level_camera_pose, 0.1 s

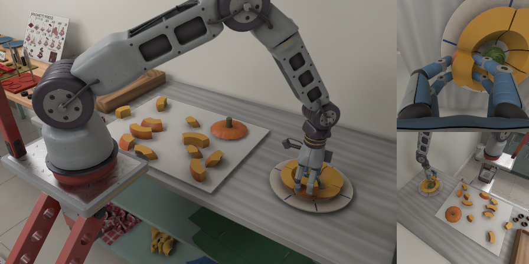R 319 685 771, 0 100 -2, 51 2 86, 34, tips 18 -26 146, 18 24 146, -18 25 146, -18 -26 146. Base. Camera 751, -1 54 84, 100 2 0
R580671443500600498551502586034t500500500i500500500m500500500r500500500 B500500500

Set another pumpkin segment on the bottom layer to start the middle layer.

R580671443500600498551502586038t500498500i500503500m500502500r500497500
